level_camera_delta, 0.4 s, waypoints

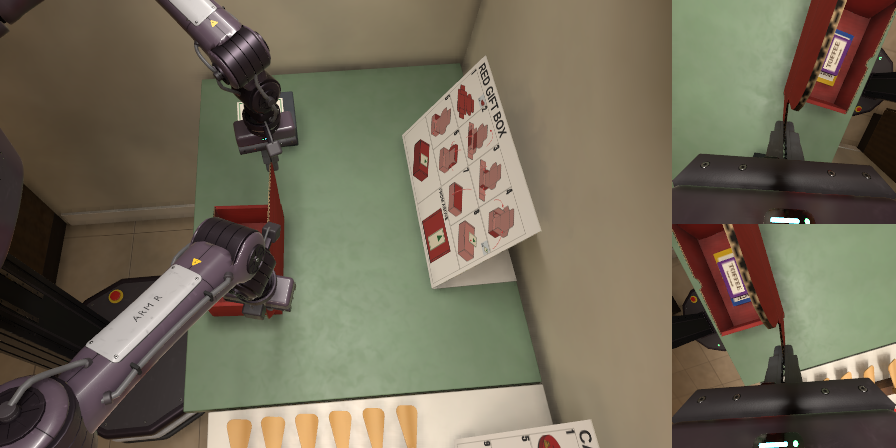R -128 867 278, 1 100 8, 99 1 -17, 2. L -137 866 577, 2 100 -8, -97 -1 -24, 2. Base. Camera 1055, 0 89 45, 100 0 0

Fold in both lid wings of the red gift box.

R469499518500585499498 L471501479500415500499 B500500500
